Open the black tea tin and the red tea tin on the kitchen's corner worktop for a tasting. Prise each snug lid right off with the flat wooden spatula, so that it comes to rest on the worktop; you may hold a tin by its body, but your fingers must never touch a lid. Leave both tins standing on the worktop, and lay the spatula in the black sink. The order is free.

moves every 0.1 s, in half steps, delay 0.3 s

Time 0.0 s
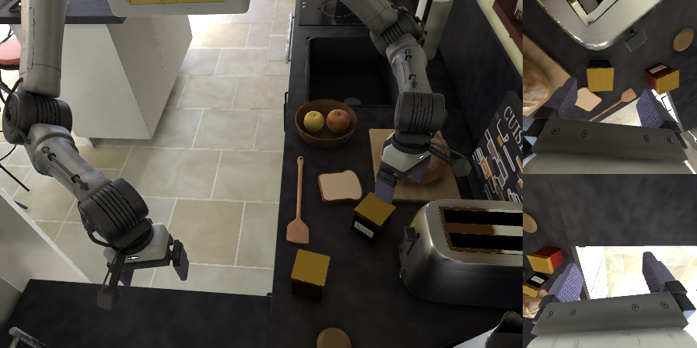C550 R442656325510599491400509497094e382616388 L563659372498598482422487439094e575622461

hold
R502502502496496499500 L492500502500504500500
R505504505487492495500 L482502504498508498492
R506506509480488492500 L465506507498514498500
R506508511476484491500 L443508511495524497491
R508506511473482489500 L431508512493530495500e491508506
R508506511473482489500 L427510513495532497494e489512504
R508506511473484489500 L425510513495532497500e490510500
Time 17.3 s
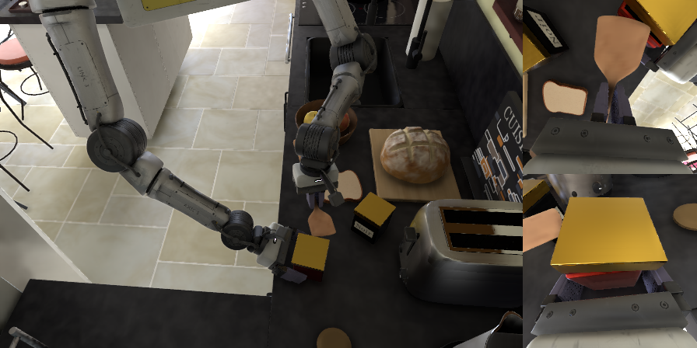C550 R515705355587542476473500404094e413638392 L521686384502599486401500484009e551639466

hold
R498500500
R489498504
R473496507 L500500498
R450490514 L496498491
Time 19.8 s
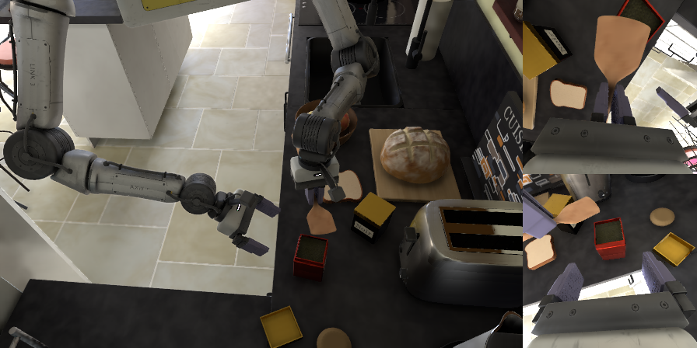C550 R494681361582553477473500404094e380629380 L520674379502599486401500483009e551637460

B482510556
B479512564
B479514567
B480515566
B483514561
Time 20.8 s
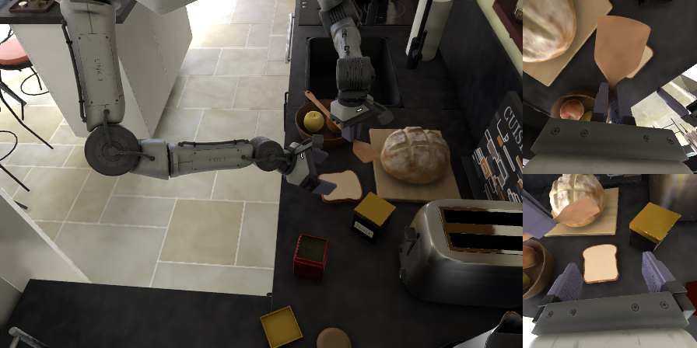C550 R533681405584553510511500401094e420629381 L550674432507599488415500448009e549637518

hold
hold
hold
hold
R504500497500510498500 L496492503500506500500
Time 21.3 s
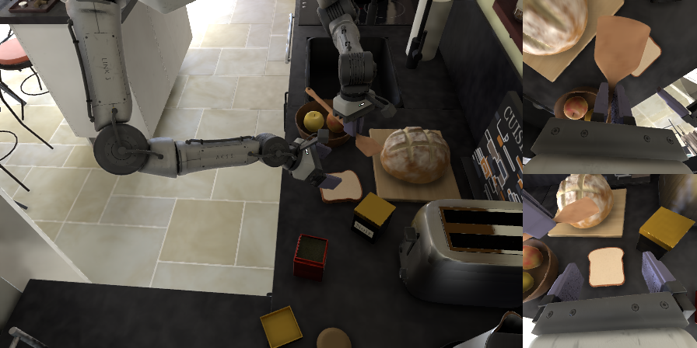C550 R534681407584553511512500401094e421629381 L550674433508599488415500447009e548637520

R505498493499520496500 L493484505500514500500
R507498493499528496500 L490476510500522500500
R508498488499532496500 L488470511500526500500
R508500488499534496500 L491472508500522500500
R506500489497534495500 L493480505500516500500e521486504
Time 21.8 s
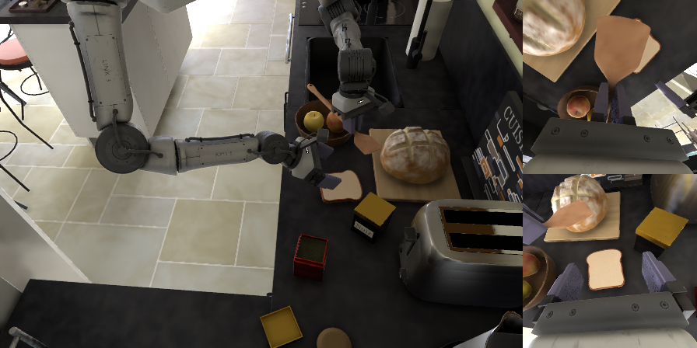C550 R535680405586551499500500400094e418635389 L549671434506599487411500455009e550636521

R504498489497534495500 L495490503e516490501
R504498489497534496500 L498496502
R505498487499534496500
R505498487499534494500
R506500489497534495500e522518587
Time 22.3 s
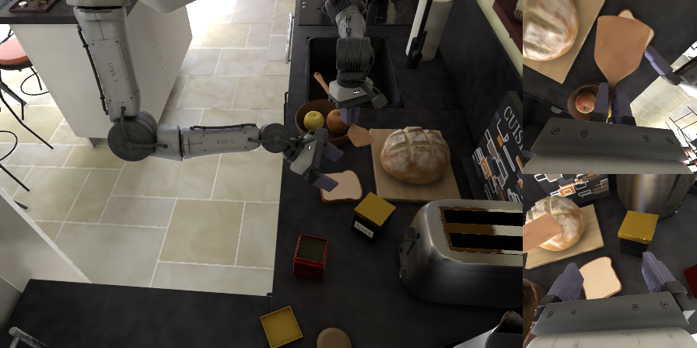C550 R537680402583548472468499405094e418645410 L547667436505599486406500466009e555634522

R506504489497534496500e529512584
R509510484499532496500e537506572
R514518479499530494500e544500558
R520536478497522496500e550496535
R526548476498510498500e551494510
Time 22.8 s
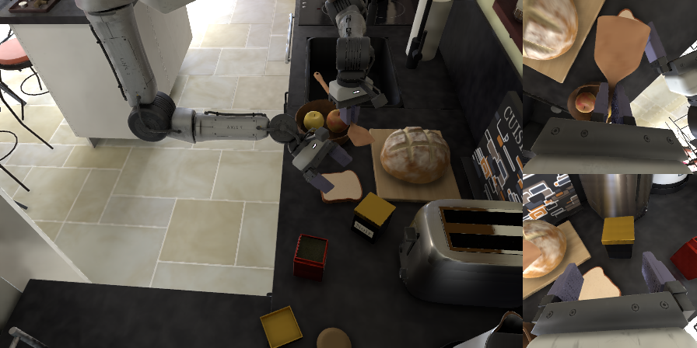C550 R538681398572544446440500420094e425649431 L547667436505599486406500466009e554633522

R522540479500504500500
R514526487
R505512495
R502504500
hold
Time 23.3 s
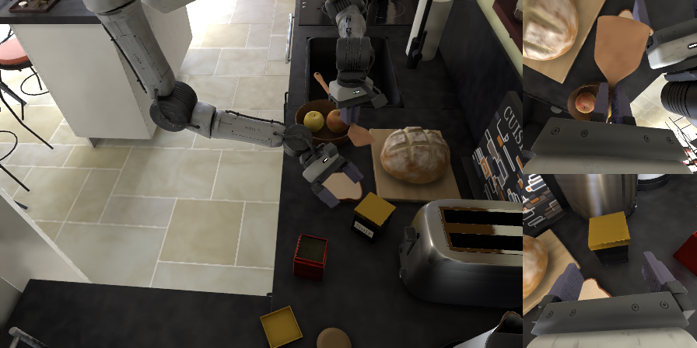C550 R544691393566542438432500427094e436648435 L547667436505599486406500466009e554633522

hold
R503510495502500502500
R510524490503498504500
R519538484505498505500
R526546478505498507500
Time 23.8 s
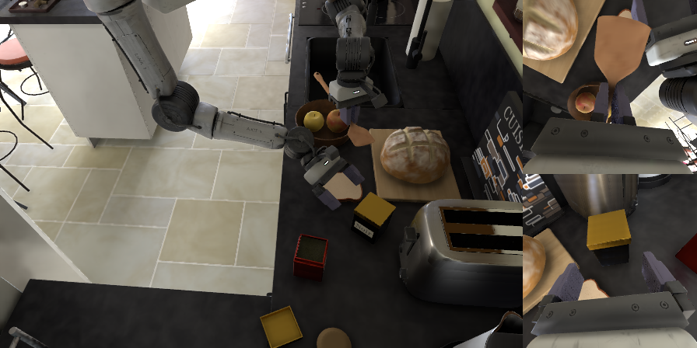C550 R544692393566543439432500427094e437648435 L547667436505599486406500466009e554633522

R528538476505498505500
R526524476
R524514477
R525510474500500502500
R524506477
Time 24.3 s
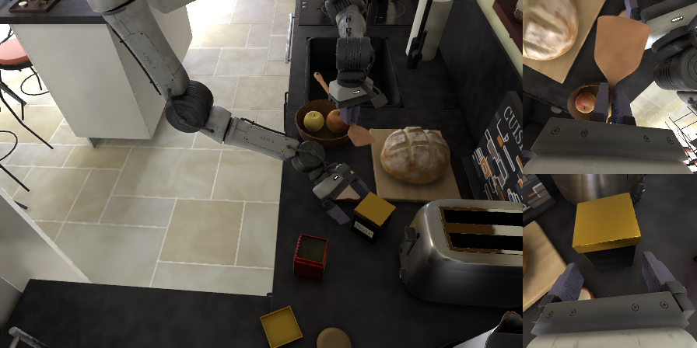C550 R551702387565548441433500426094e449644429 L547667436505599486406500466009e554633522

R519504484
R509504492
R504502497
hold
hold
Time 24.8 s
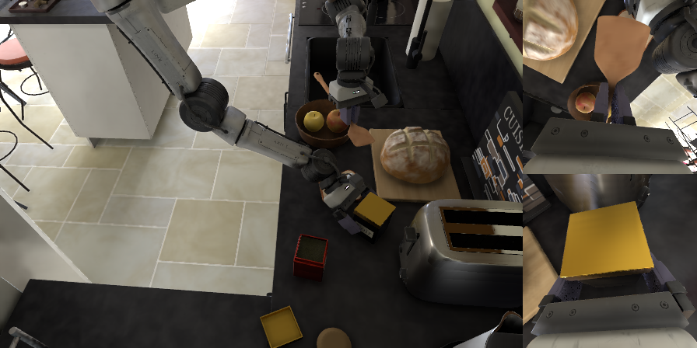C550 R556704382565548442433500426094e457639425 L547667436505599486406500466009e554633522

R500500500500500500460
R500500500500500500460
R500500500500500500460
R500500500500500500460
R500500500500500500460
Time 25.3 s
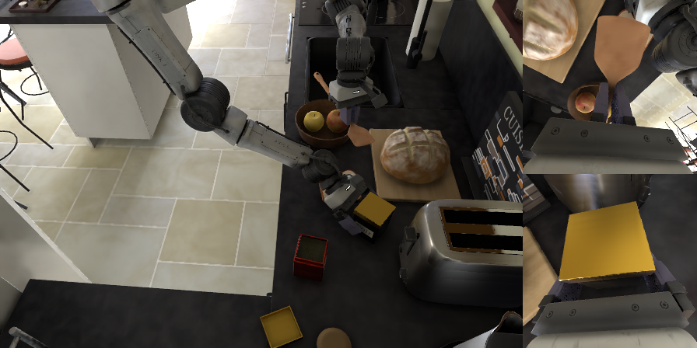C550 R556704382565549442433500426092e458639425 L547667436505599486406500466009e554633522

R500500500500500500460
R500500500500500500490
R500500500500500500490
R500500500500500500490
hold
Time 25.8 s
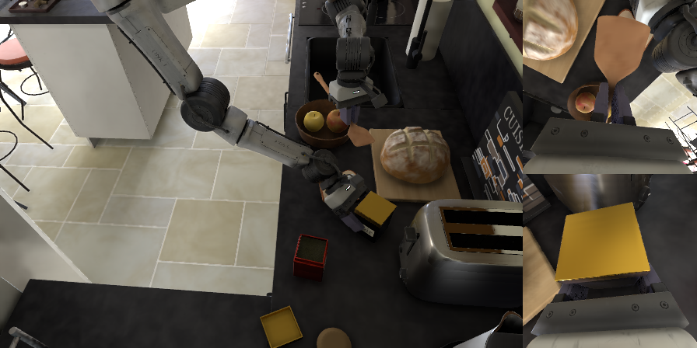C550 R556704382565549442433500426070e458639425 L547667436505599486406500466009e554633522

hold
hold
hold
hold
hold
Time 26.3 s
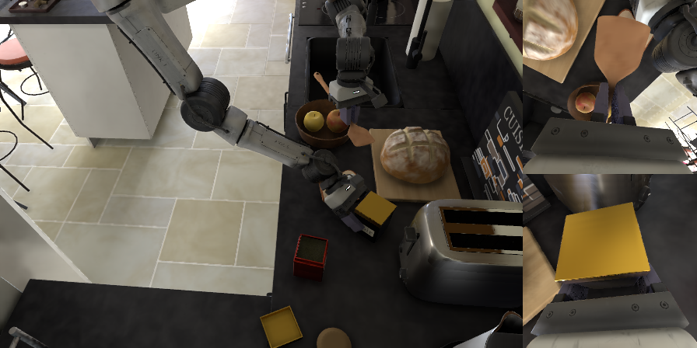C550 R556704382565549442433500426070e458639425 L547667436505599486406500466009e554633522

hold
R500492500
R498484500500494500500
R496486499500484500500
R493492497500474500500
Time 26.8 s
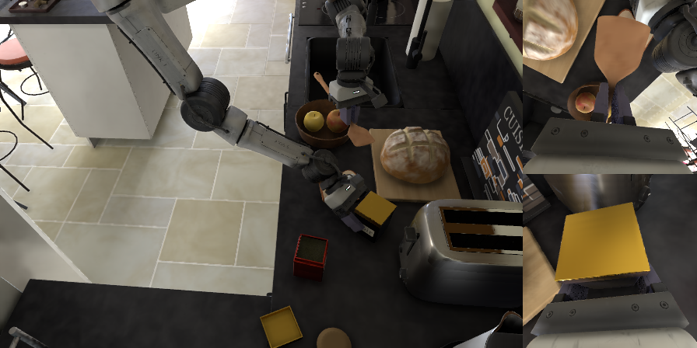C550 R556703382565549442433500425070e457639425 L547667436505599486406500466009e554633522

R493496497500468498500 L503508493
R493498497500466498500 L505520487
R493498497500466500500 L509536476
R492498500500468500500 L513552465
R491498498500468500500 L517566454
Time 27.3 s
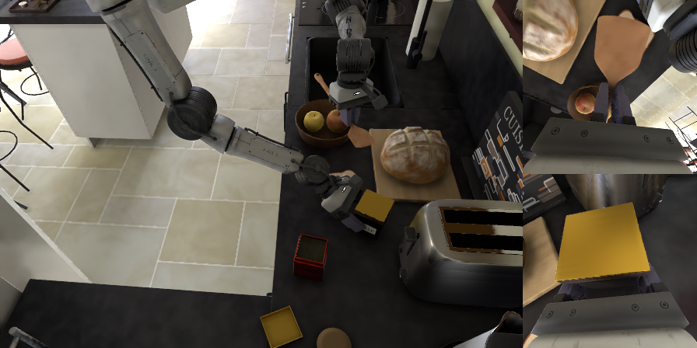C550 R555701382577548459453500412070e448642417 L548669435505599486406500466009e554634521

R492500500500466500500 L519574451
R491502498500468500500 L519572451e478510453
R491506498502472500500 L516564456e478508453
R494512499502482500500 L508544460e483502456
R498512498500492500500 L503520463
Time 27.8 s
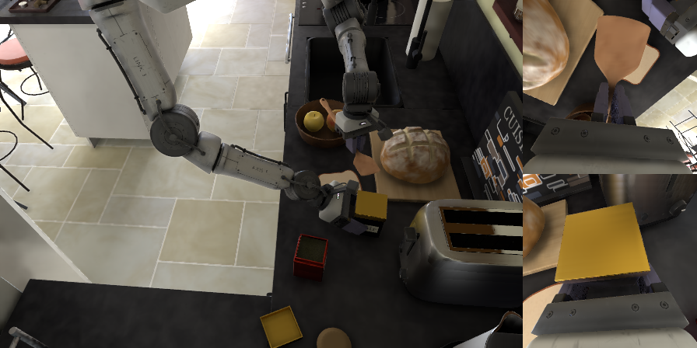C550 R552701382586548484482500402070e443637399 L552687423505599487406500466009e550635511

R502508502 L501508473
L498504482
R500500500 L499500484
L498498488
L499500494
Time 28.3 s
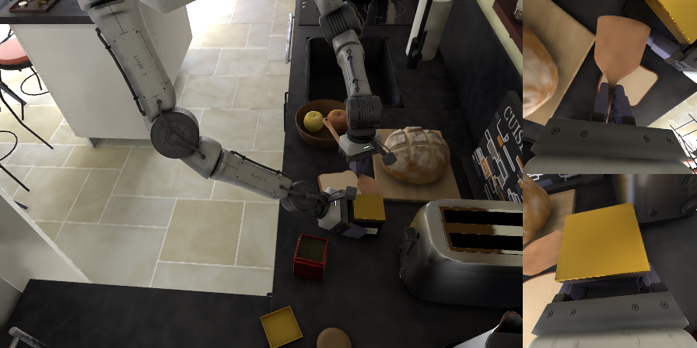C550 R552704381587549492491500400070e445635398 L553693414505599486406500466009e547635501

hold
L500500498
hold
L500498498
L500494500
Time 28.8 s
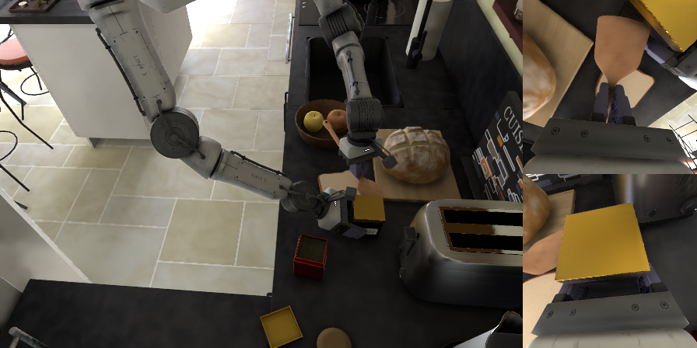C550 R551704381587548491490500400070e445635398 L553693413505599487406500466009e547635500

L500488500
L500482500
R500500502 L500480500
L500480498
L501482496
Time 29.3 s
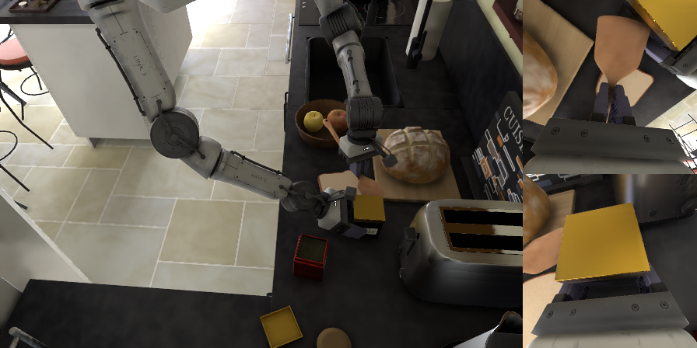C550 R551704381587548492490500400070e445635398 L553691413505599487406500466009e548635500

L501484494
L500486492
L499492496
hold
hold
